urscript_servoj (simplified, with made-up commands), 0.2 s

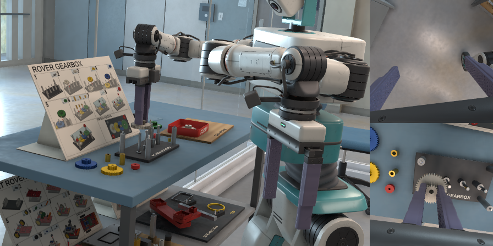R joints 83 50 -74 108 -91 102 -82, 436 -230 969, -1 -1 -100, -64 -76 1, 21. L joints 94 -7 82 109 83 96 77, 314 517 994, 0 0 -100, 0 -100 0, 128. Torso joints 366. Base. Camera 756 1340 1351, -27 -93 -23, -96 26 8
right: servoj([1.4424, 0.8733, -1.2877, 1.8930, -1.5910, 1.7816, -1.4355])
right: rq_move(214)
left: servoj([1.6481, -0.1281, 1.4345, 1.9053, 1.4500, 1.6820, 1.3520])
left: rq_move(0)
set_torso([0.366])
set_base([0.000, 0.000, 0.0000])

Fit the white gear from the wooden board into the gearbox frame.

right: servoj([1.4273, 0.8760, -1.2909, 1.8938, -1.6036, 1.7614, -1.4486])
right: rq_move(254)
left: servoj([1.6480, -0.1260, 1.4357, 1.9032, 1.4502, 1.6824, 1.3522])
